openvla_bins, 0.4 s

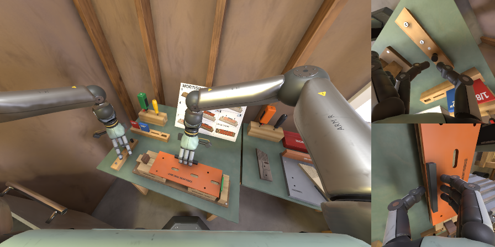R 9 173 606, -10 89 45, -28 41 -87, 30, tips 0 -25 145, 23 23 146, 0 22 146, -23 23 146. L -345 109 693, 4 72 69, -45 -61 66, 13, tips 0 16 145, 23 -102 129, 0 -15 146, -23 -96 134. Base. Camera 1522, 0 -68 -74

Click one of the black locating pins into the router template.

136 110 106 133 124 122 60 128 128 128 128 128 128 128 128 128 128 128 128 128 131 131 128 128 128 66 128 135 128 128 128 128 128 121 128 128 128 128 128 128 128
